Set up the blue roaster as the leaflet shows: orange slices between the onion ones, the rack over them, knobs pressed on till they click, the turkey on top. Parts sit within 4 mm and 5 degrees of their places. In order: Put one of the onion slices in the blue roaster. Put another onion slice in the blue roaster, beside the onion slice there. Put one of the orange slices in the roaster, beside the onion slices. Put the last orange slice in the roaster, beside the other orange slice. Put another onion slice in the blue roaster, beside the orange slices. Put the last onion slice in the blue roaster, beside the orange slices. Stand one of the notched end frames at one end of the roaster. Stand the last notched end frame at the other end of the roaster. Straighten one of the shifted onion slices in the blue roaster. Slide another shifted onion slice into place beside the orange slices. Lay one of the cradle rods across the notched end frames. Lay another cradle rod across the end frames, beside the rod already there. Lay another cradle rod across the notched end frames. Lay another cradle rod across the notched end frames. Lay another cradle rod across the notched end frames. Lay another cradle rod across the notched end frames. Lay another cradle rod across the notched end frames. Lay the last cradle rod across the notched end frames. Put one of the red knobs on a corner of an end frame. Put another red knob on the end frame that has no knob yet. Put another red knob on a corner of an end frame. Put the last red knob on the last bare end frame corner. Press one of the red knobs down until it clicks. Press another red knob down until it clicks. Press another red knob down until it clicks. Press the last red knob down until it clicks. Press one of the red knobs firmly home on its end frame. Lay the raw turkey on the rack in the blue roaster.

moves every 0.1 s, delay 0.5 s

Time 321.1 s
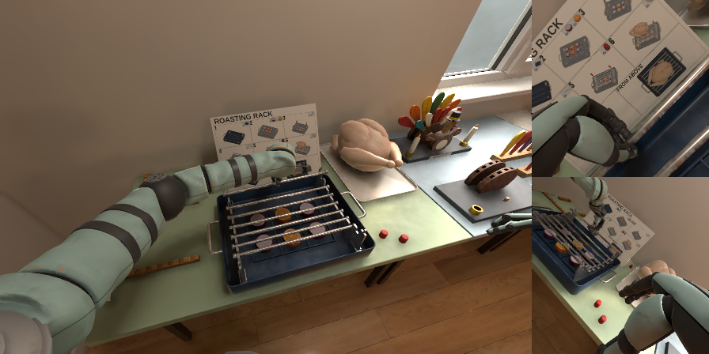C543 R616594297481598501459491591080t512493604i517585605m503585606e629580209 L507630382503600501523500403005t513471605i518453603m504453602e447576319 E516537

hold
Lt500491498i500504499m500503499
Lt500497499i500501499m500501499
L499499499t500501500i500499500m500499500
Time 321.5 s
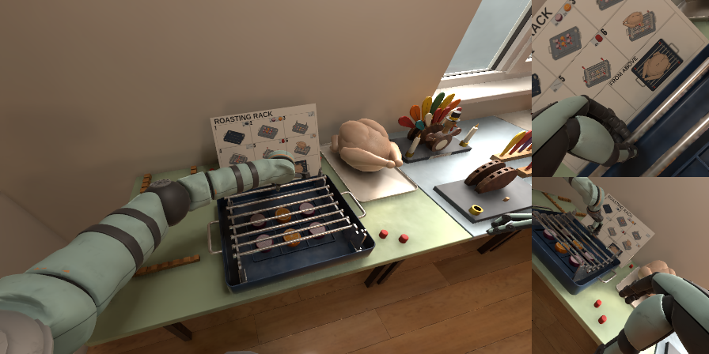C543 R616594297481598501459491591080t512493604i517585605m503585606e629580209 L507635382503600501523501403005t513471605i518453603m504453602e448579318 E516537

L499497499t500501500i500499500m500499500
L499492498t500502499i500498500m500498500e500494503
L498478499t500502499i500498500m500498500
L495463500500501500500t500503500i500497500m500497500
L484457500500505500500t500505500i500496501m500496502
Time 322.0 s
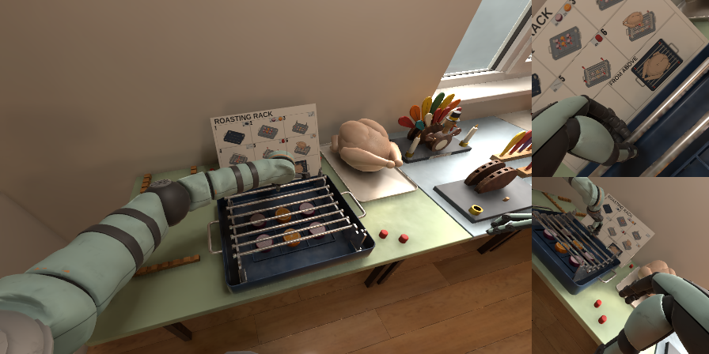C543 R616594297481598501459491591080t512493604i517585605m503585606e629580210 L507635382503600501523501403005t513471606i518453603m504453602e448579318 E516537

L472458502499510501500t500503500i500496502m500497503
L460471504499514501500
L450486505499517501500m500499501
L446497506499518501500t500499500m500499501
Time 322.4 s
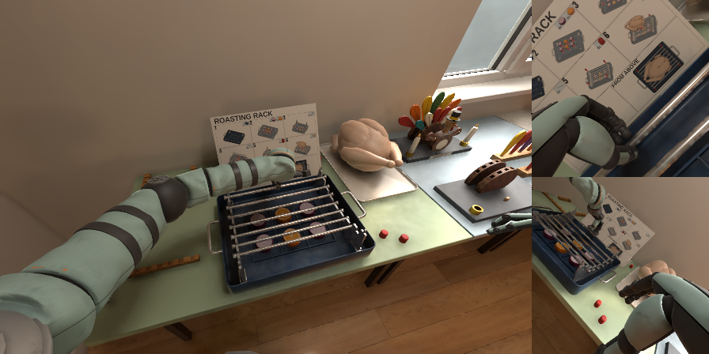C543 R616594297481598501459491591080t512493604i517585605m503585606e629580209 L507633382503600501523500403009t513473605i518451603m504451602e447577319 E516537

L446502506499519501500
L446503504498519501500
L446503502498518501500e463492483
L447504499499518501500e466492482
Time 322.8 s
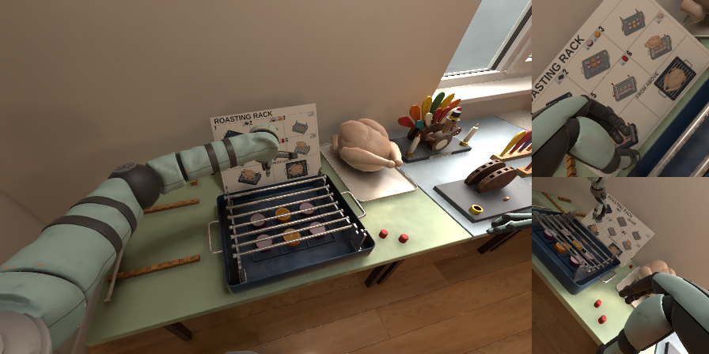C543 R616594297481598501459491591080t512493604i517585605m503585606e629580210 L496615383503600501510500400018t513477605i518446605m504447604e432570320 E516537

L447504496499519501500
L447504491499519501500
L447504487499519501500
L448504483499518501500
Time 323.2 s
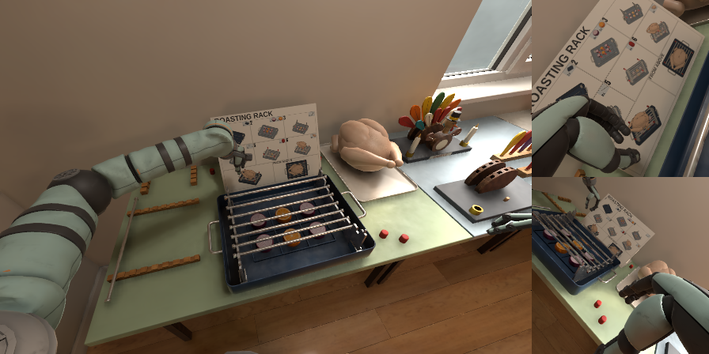C543 R616594297481598501459491591080t512493604i517585605m503585606e630580209 L476615385501600499485499401018t513476605i518446605m504446605e412568314 E516537

L450504480499518501500
L452503475499517501500
L454503472499517501500
L455504469498516501500
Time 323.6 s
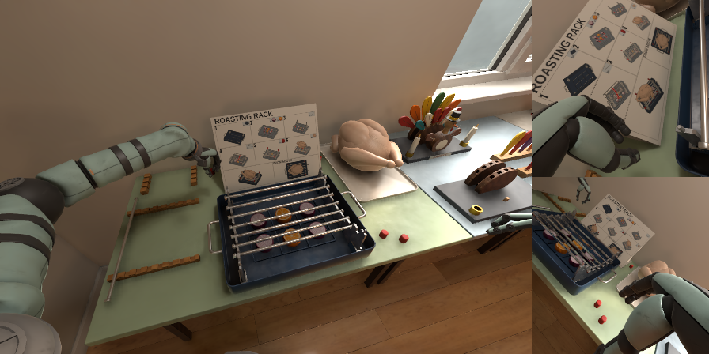C543 R616594297481598501459491591080t512493604i517585605m503585606e630580209 L450618384498600497454497411018t513476605i518446605m504446605e397565305 E516537

L456504467498516501500
L457504466498516501500
L458504466498516501500
L458505465498516501500
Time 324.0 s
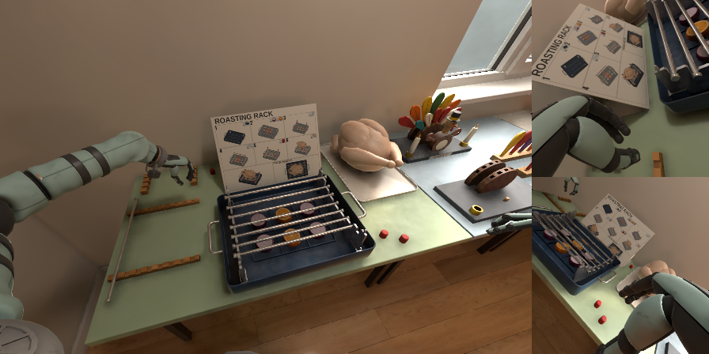C543 R616594297481598501459491591080t512493604i517585605m503585606e630580210 L428620375496600498432496426018t513476605i518446605m504446605e386562294 E516537

L458507465498515502500
L460514468498515501500
L464524471498514501500e497520489
L473536477499510501500e500534491
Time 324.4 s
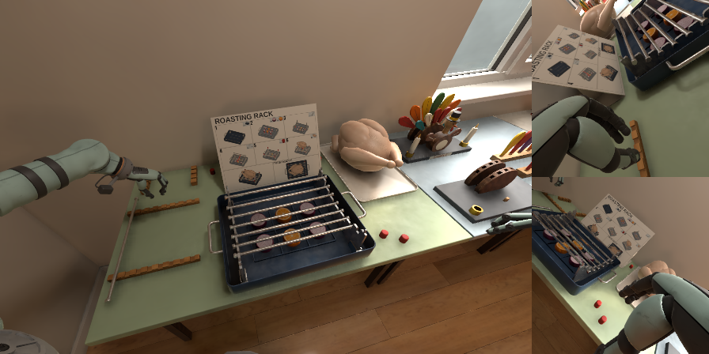C543 R616594298481598501459491591080t512493604i517585605m503585606e630580210 L408621362494600498417494445018t513476605i518446605m504446605e378559283 E516537

L482544483499506501500
L491539490498504501500
L497529495
L501515498
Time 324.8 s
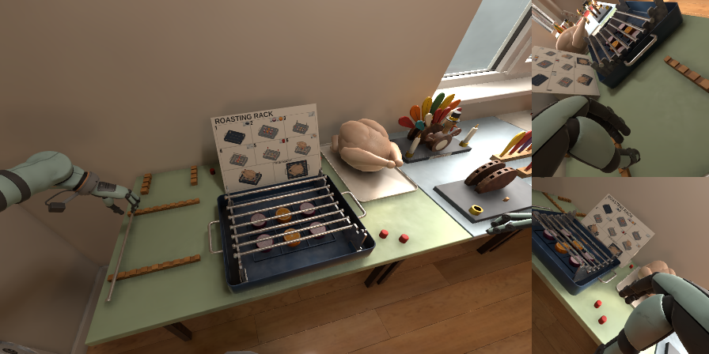C543 R616594298481598501459491591080t512493604i517585605m503585606e630580210 L390625348492600498406492465018t513476605i518446605m504446605e374557275 E516537

hold
L501499498
hold
L500500499
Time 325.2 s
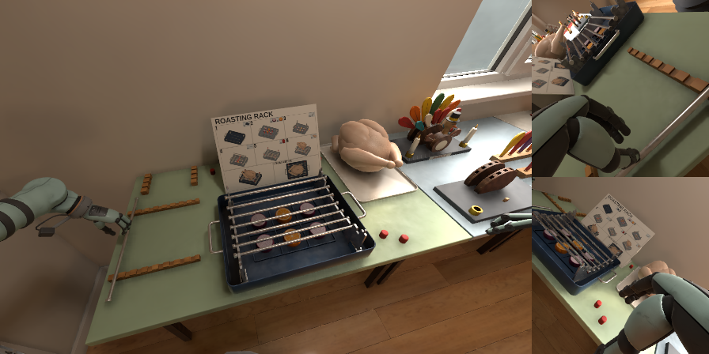C543 R616594298481598501459491591080t512493604i517585605m503585606e630580210 L381640342492600499403492475017t513476605i518446605m504446605e376571274 E516537

L500505500
L500510500
L500512499
L501511499
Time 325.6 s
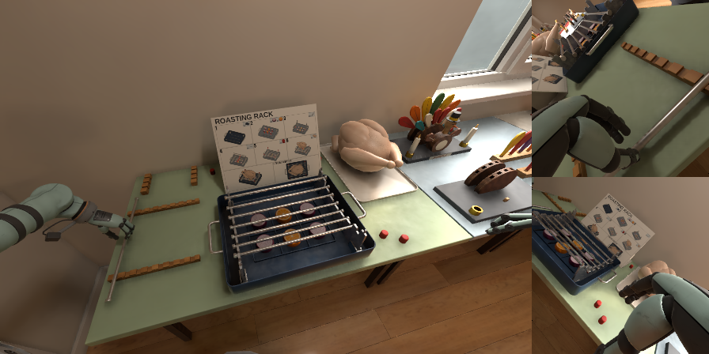C543 R616594298481598501459491591080t512493604i517585605m503585606e630580210 L381646341491600498403491476017t513476605i518446605m504446605e377574274 E516537

L501506499
hold
hold
Lt500494500i500503500m499504500
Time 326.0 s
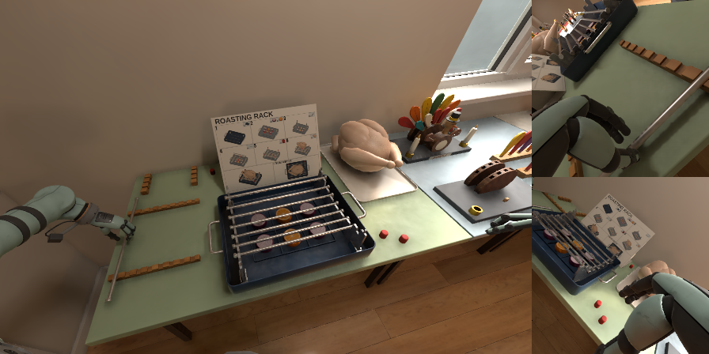C543 R616594298481598501459491591080t512493604i517585605m503585606e630580210 L381649342491600497403491477017t513476605i518446605m504446605e378576275 E516537

Lt501491498i500507498m500507497
Lt501490498i500507498m500507497
Lt501489497i500507498m500507497
Lt501489497i499507498m500507497
Lt500488496i499507497
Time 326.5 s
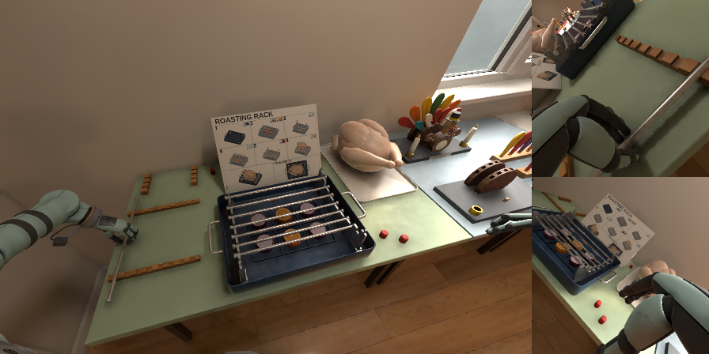C543 R616594298481598501459491591080t512493604i517585605m503585606e630580210 L381652342491600497403491476017t513476605i518446605m504446605e379578276 E516537

hold
Lm500506497
Li500505498
hold
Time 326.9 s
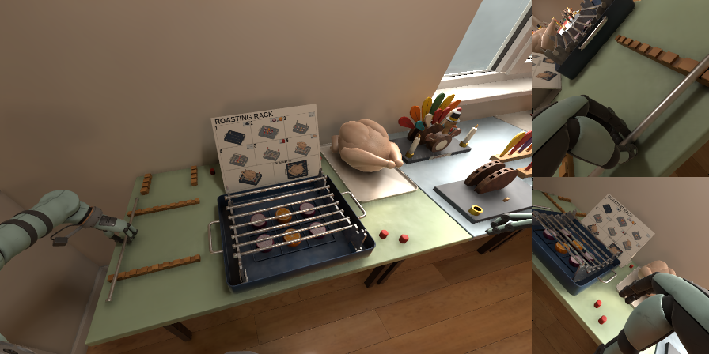C543 R616594298481598501459491591080t512493604i517585605m503585606e630580210 L381653341491600497403490476006t513470604i518451604m504451603e379578276 E516537

hold
L500486499
L502472499
L508461497500502500500
